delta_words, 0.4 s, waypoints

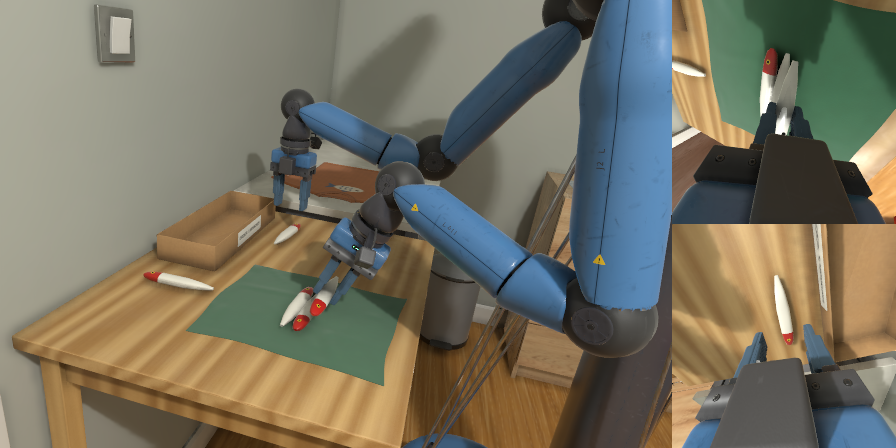R -69 362 1056, 0 100 0, -94 0 33, 54. L 30 396 711, -40 91 11, 88 41 -25, 23. Base. Camera 1220, 4 36 93, 99 -11 0

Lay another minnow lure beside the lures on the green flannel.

R down 5 tipleft 1 L down 5 tipaway 0 close 8 B500500500
